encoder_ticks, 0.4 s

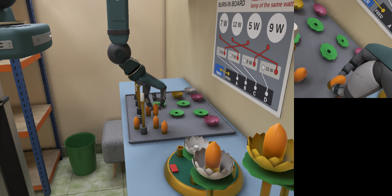R joints 1 56 126 -40 0, 500 4 868, 0 0 -100, 100 -3 0, 5, tips 15 34 124, 16 64 125, 6 44 66. Torso joints 790. Base. Camera 371 -736 1193, 12 92 -36, 99 -15 -3
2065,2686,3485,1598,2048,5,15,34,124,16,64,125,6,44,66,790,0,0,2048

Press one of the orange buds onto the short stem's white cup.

2167,2560,3524,1685,2046,0,17,49,119,18,48,120,6,44,63,790,0,0,2048
